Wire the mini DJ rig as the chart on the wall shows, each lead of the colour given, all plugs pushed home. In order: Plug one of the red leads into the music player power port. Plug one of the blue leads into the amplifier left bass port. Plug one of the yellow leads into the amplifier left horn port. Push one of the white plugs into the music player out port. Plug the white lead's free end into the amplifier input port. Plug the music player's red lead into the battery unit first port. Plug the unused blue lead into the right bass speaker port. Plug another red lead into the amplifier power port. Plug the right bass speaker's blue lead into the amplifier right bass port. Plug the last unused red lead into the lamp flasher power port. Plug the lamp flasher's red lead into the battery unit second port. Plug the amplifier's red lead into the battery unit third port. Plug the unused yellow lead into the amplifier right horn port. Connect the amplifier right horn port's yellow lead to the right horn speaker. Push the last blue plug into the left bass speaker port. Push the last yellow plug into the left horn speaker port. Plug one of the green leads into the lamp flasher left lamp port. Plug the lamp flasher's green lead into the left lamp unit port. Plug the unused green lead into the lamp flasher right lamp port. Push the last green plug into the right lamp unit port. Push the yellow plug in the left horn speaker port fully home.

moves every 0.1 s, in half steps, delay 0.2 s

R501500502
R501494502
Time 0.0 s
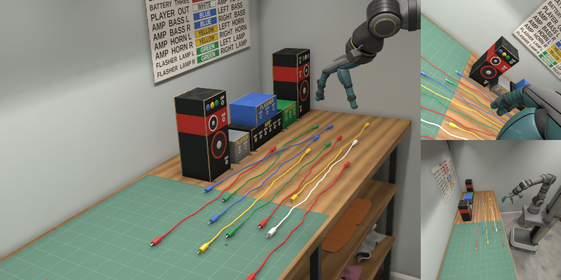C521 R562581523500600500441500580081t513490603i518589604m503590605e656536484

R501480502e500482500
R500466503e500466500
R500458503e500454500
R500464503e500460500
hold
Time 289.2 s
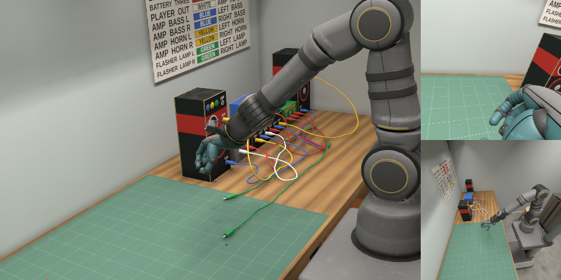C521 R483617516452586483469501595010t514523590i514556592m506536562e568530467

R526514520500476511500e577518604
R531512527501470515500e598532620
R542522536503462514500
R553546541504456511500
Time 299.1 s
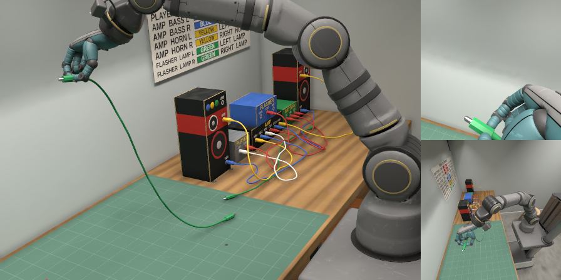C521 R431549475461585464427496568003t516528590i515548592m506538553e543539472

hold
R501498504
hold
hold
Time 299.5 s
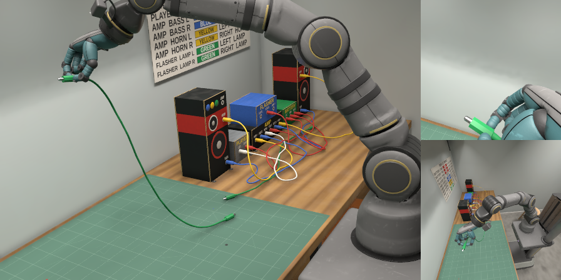C521 R431549475461585464427496568003t516527590i516548592m506538554e543539472

R501498502499500498500
hold
hold
hold
B500498500
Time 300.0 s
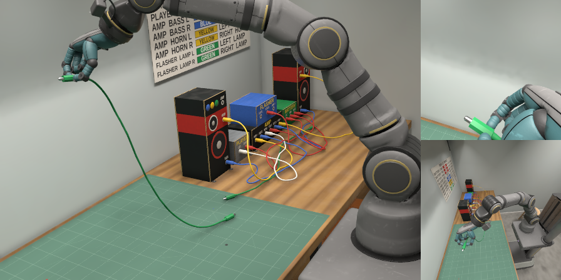C521 R431549475462585464427497568003t516527590i516548592m506538554e543539472

B500490500
B500479500
B500467500
R505498507 B500456500
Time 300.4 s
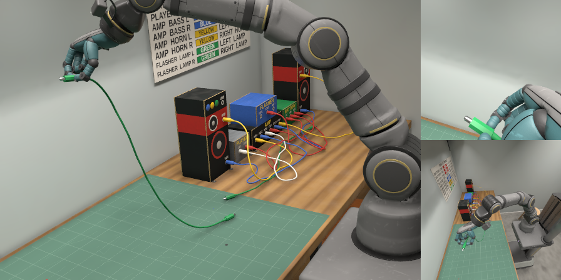C521 R431549476462585464427497568003t516527590i516548592m506538554e543539474

B500447500
B500441499
B499435499
B499432500
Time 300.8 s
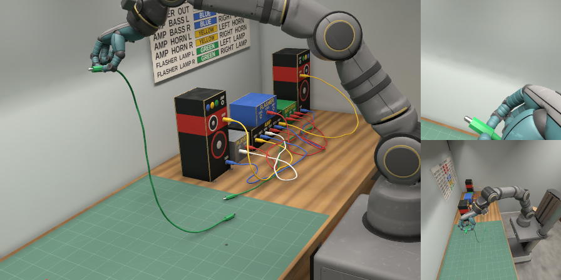C521 R442549493462585464427497568003t516527590i516548592m506538554e553539488

B500430500
B500431500
B500434500
B500439500
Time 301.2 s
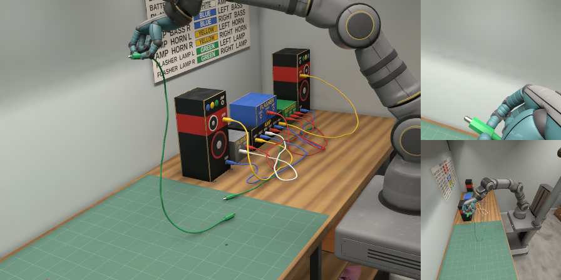C521 R458549517462585464427497569003t516527590i516548592m506538554e568539511

B500446499
B500455499
B500465500
B500475500
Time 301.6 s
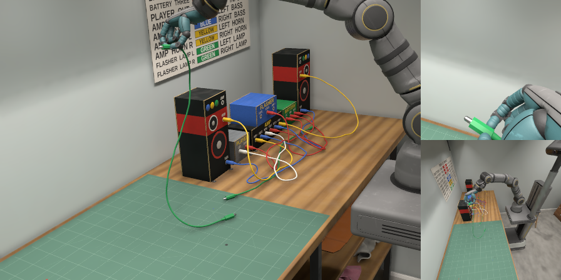C521 R471549539462585464427497569003t516527590i516548592m506538554e582539533

B499487500
hold
hold
hold
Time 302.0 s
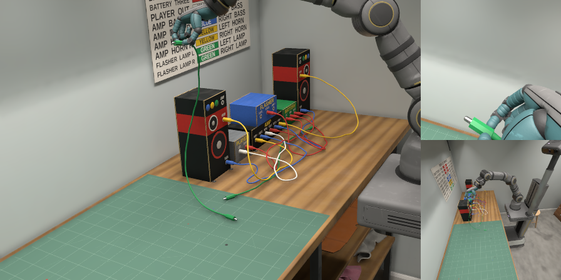C521 R476549546462585463427497569003t516527590i516548592m506538554e588539543

hold
hold
hold
hold
